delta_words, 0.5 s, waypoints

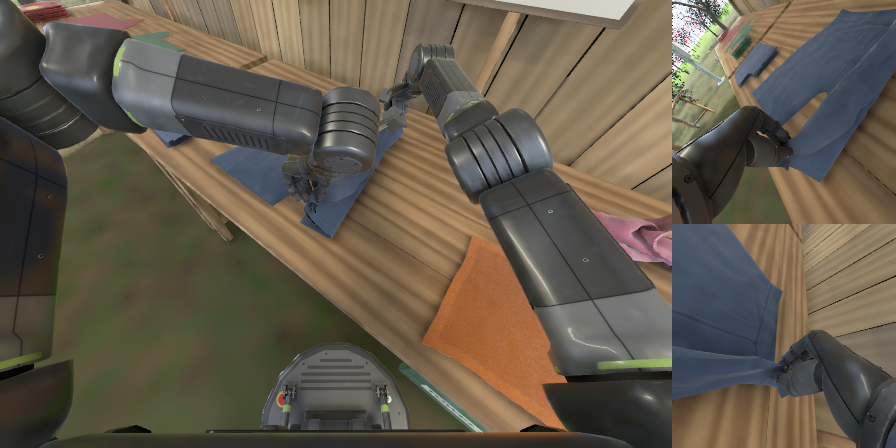R 180 393 650, 23 97 12, -47 0 88, 0, tips 17 39 124, 18 57 125, 3 50 127, -12 47 122, -28 49 109. L -39 345 312, 0 100 -1, 60 -1 -80, 0, tips 15 -42 125, 22 -56 126, 5 -55 126, -12 -47 121, -28 -49 109. Base. Head 0 47. Camera 1263, 0 83 56, 100 0 0

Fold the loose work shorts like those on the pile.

R left 1 away 1 tipaway 0t504537478i501480491m503487493l500501500 L left 1 tipaway 0t506459476i497525489m500513493r500500501l500500500 B564636435 E501500
